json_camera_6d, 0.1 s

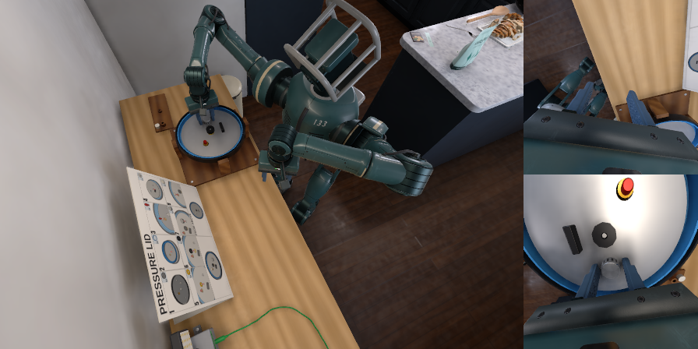R -221 -220 1002, -3 47 88, -90 37 -23, 41. L 45 14 796, -3 47 88, -99 -12 3, 60. Base. Camera 901, 3 -47 -88
{"right": {"position": [-0.221, -0.220, 1.002], "rotation": [0.438, 0.799, -0.413, -0.899, 0.374, -0.229], "gripper": 0.041}, "left": {"position": [0.045, 0.014, 0.796], "rotation": [-0.118, 0.873, -0.473, -0.993, -0.118, 0.029], "gripper": 0.060}, "base": [0.000, 0.000, 0.000]}

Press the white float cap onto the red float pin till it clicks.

{"right": {"position": [-0.221, -0.226, 0.990], "rotation": [0.438, 0.799, -0.413, -0.899, 0.374, -0.229], "gripper": 0.041}, "left": {"position": [0.045, 0.014, 0.796], "rotation": [-0.118, 0.874, -0.471, -0.993, -0.118, 0.029], "gripper": 0.060}, "base": [0.000, 0.000, 0.000]}
